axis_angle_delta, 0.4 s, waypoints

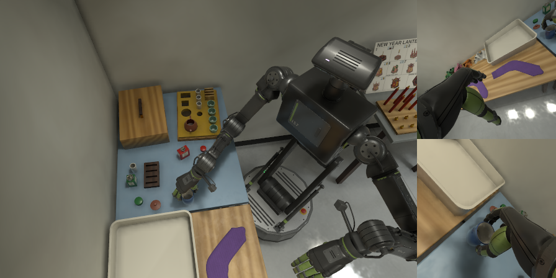R 575 -166 69, 0 0 -100, 98 -21 0, 60, tips 15 8 124, 23 83 125, 6 83 125, -10 40 66, -21 40 59. L 436 338 343, -1 1 -100, -96 29 1, 96, tips 15 12 123, 21 -106 124, 4 -106 125, -13 -107 122, -28 -104 102. Base. Camera 773 257 1236, -33 -43 -84, -80 60 0

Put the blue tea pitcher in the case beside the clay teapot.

right position: 0.0 0.0 0.0; rotation: -0.26 -0.96 0.08 0.1; gripper: 4.6; thumb: 0.0 0.6 0.0; index: 0.0 -0.8 0.0; middle: 0.0 -0.8 0.0; ring: 0.0 0.0 0.0; little: 0.0 0.0 0.0
left position: 0.0 0.0 0.0
base: 0.0 0.0 0.0
